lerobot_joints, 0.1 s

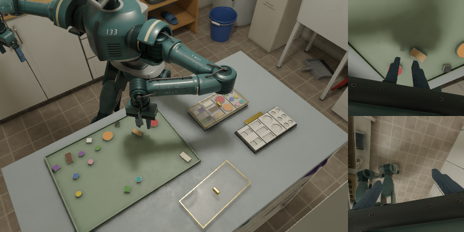R joints 51 82 -24 125 -77 115 -137, 310 -366 170, 0 0 -100, 0 -100 0, 110. L joints 93 81 -90 136 93 -93 71, 305 299 69, -1 0 -100, 27 -96 -1, 27. Torso joints 337. Base. Camera 812 702 958, -54 -28 -79, -47 88 0
{"right_j1.pos": 51.2, "right_j2.pos": 82.5, "right_j3.pos": -23.8, "right_j4.pos": 125.2, "right_j5.pos": -77.3, "right_j6.pos": 115.2, "right_j7.pos": -137.2, "right_grip.pos": 100, "left_j1.pos": 93.0, "left_j2.pos": 80.9, "left_j3.pos": -89.6, "left_j4.pos": 135.7, "left_j5.pos": 93.1, "left_j6.pos": -92.5, "left_j7.pos": 70.8, "left_grip.pos": 25, "t1.pos": 337.2, "forward.pos": 0.0, "left.pos": 0.0, "turn_left.pos": 0.0}

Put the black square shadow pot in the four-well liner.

{"right_j1.pos": 51.6, "right_j2.pos": 82.6, "right_j3.pos": -24.0, "right_j4.pos": 125.2, "right_j5.pos": -77.1, "right_j6.pos": 115.2, "right_j7.pos": -137.2, "right_grip.pos": 100, "left_j1.pos": 94.5, "left_j2.pos": 68.0, "left_j3.pos": -91.3, "left_j4.pos": 135.0, "left_j5.pos": 93.1, "left_j6.pos": -90.7, "left_j7.pos": 89.3, "left_grip.pos": 24, "t1.pos": 336.9, "forward.pos": -0.1, "left.pos": 0.0, "turn_left.pos": 0.0}
